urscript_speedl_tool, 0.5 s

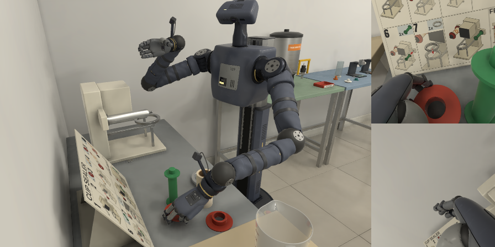R -120 113 1040, 12 0 -99, -99 2 -12, 96, tips 15 -12 123, 21 106 124, 4 106 125, -13 107 122, -28 104 102. L -38 615 653, -26 90 35, 80 0 61, 68, tips 14 -1 125, 24 -91 125, 6 -78 123, -10 -41 58, -21 -41 53. Base. Camera 634, -1 40 92, 100 2 0

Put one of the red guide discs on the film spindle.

speedl(in_tool([0.000, 0.000, 0.000, 0.00, 0.00, 0.00]), a=5) # right
rq_move(0) # right
set_thumb([0.000, 0.000, 0.000]) # right
set_index([0.000, 0.000, 0.000]) # right
set_middle([0.000, 0.000, 0.000]) # right
set_ring([0.000, 0.000, 0.000]) # right
set_little([0.000, 0.000, 0.000]) # right
speedl(in_tool([0.031, 0.009, -0.090, 0.10, -0.04, 0.14]), a=5) # left
rq_move(114) # left
set_thumb([0.000, 0.000, 0.000]) # left
set_index([0.000, 0.000, 0.000]) # left
set_middle([0.000, 0.000, 0.000]) # left
set_ring([-0.001, -0.002, -0.002]) # left
set_little([-0.001, -0.002, -0.002]) # left
set_base([0.000, 0.000, 0.000])
